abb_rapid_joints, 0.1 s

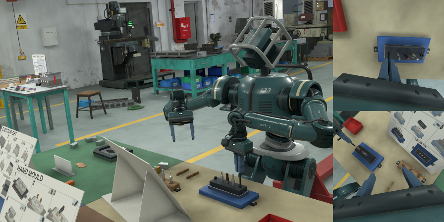R joints 47 59 -31 130 -99 81 8, 421 -173 208, 39 48 -79, 77 -64 -1, 74. L joints 78 37 -74 108 84 -101 59, 427 131 134, 0 0 -100, -19 -98 0, 5. Torso joints 381. Base. Camera 1513 945 703, -65 -72 -23, -73 68 -9
T_ROB_R: MoveAbsJ [46.8,58.5,-31.3,129.6,-99.5,80.7,8.0], vmax, fine, tool0;
T_ROB_R: g_MoveTo 74.2;
T_ROB_L: MoveAbsJ [78.2,37.0,-74.5,108.3,83.6,-100.9,58.6], vmax, fine, tool0;
T_ROB_L: g_MoveTo 5.3;
Set_torso [380.7];
Set_base [0.0,0.0,0.0];

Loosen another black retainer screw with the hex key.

T_ROB_L: MoveAbsJ [78.6,37.0,-74.9,108.3,83.8,-100.6,31.7], vmax, fine, tool0;
T_ROB_L: g_MoveTo 0.1;
